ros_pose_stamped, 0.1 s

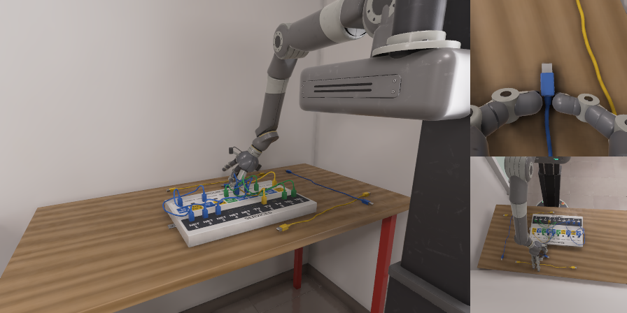R 737 62 9, 27 51 -82, 94 -32 11, 10, tips 0 -19 158, 30 125 157, 0 14 160, -30 125 157. Base. Camera -282 503 404, 88 -41 -23, -42 -91 -1
pose: {position: {x: 0.7370, y: 0.0615, z: 0.0088}, orientation: {x: -0.766, y: -0.568, z: -0.271, w: 0.130}}
gripper: {position: 0.0102}
thumb: {thumb_x: 0.0000, thumb_y: -0.0191, thumb_z: 0.1581}
index: {index_x: 0.0303, index_y: 0.1248, index_z: 0.1566}
middle: {middle_x: 0.0000, middle_y: 0.0144, middle_z: 0.1603}
ring: {ring_x: -0.0303, ring_y: 0.1248, ring_z: 0.1569}
base: {forward: 0.0000, left: 0.0000, turn_left: 0.000}

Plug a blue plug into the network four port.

pose: {position: {x: 0.7373, y: 0.0616, z: 0.0085}, orientation: {x: -0.765, y: -0.569, z: -0.271, w: 0.130}}
gripper: {position: 0.0024}
thumb: {thumb_x: 0.0000, thumb_y: -0.0151, thumb_z: 0.1581}
index: {index_x: 0.0303, index_y: 0.1242, index_z: 0.1574}
middle: {middle_x: 0.0000, middle_y: 0.0094, middle_z: 0.1603}
ring: {ring_x: -0.0303, ring_y: 0.1248, ring_z: 0.1570}
